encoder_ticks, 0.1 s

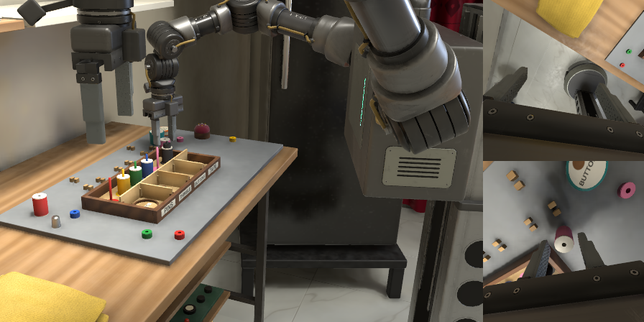R joints 106 33 -127 74 -67 21 -14, 612 -375 61, 0 0 -100, -58 -82 0, 46. L joints -29 147 36 88 -82 47 125, 499 406 352, 0 0 -100, 0 -100 0, 110. Torso joints 635. Camera 284 1044 549, 7 -93 -36, -100 -8 2
3257,2424,609,2885,1281,2283,1884,46,1715,3718,2458,3054,1116,2584,3466,110,635

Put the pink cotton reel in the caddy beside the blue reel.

3246,2425,613,2884,1285,2274,1885,46,1715,3717,2458,3056,1116,2583,3466,110,635
